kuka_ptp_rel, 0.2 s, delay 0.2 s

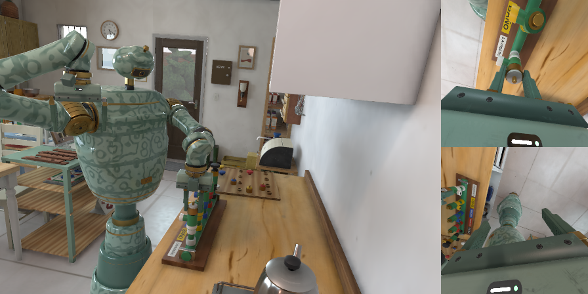R joints 150 75 -102 127 -115 153 -156, 251 -331 442, 0 0 -100, -50 -87 0, 110. L joints 77 -15 -66 52 105 -126 -132, 488 -99 188, 0 0 -100, 84 54 0, 35. Torso joints 446. Base. Camera 999 -735 619, -53 80 -26, 82 57 8

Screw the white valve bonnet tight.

L: PTP_REL {A1 -0.26, A2 -0.13, A3 0.67, A4 -0.06, A5 -0.42, A6 -0.46, A7 -7.36}
L: GRIP(0.0)
